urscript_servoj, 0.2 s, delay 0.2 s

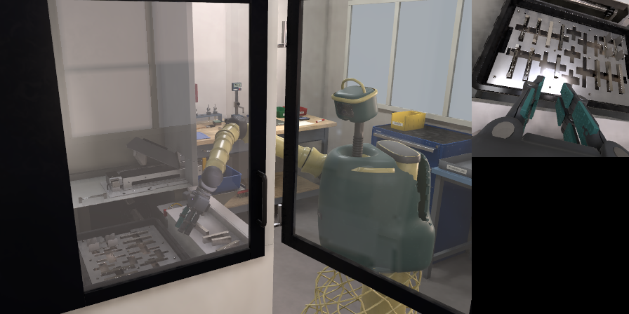R joints 116 19 72 101 81 64 71, 795 128 200, 52 14 -84, 27 -96 0, 33. Torso joints 544. Base. Camera 750 1699 961, -10 -95 -29, -99 11 -1
servoj([2.0161, 0.3249, 1.2628, 1.7627, 1.4158, 1.1151, 1.2395])
rq_move(180)
set_torso([0.544])
set_base([0.000, 0.000, 0.0000])

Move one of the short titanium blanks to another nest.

servoj([1.9261, 0.2946, 1.2337, 1.6088, 1.3893, 1.0099, 1.0878])
set_base([0.000, 0.000, -0.0002])
